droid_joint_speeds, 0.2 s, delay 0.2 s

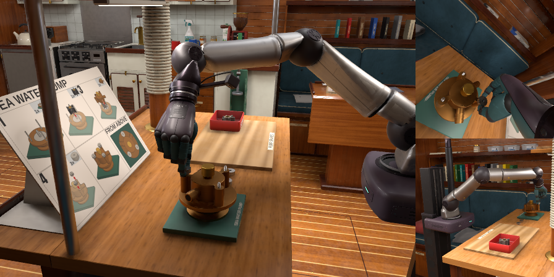R joints 5 56 65 60 -20 66 -55, 568 338 112, 0 -1 -100, -8 100 -1, 8, tips 14 30 124, 15 63 125, 7 43 65, -10 41 58, -21 40 52. Torso joints 579. Base. Camera 342 964 432, 25 -90 -36, -96 -27 1

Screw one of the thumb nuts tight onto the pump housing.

[-0.95, -0.73, -1.37, 0.43, -0.40, -0.57, 2.41, 1.00, 0.000, 0.000, 0.000, 0.000, 0.000, 0.000, 0.000, 0.005, -0.008, 0.000, 0.000, 0.000, 0.000, 0.000, 0.000, -0.001, 0.000, 0.000, 0.00]
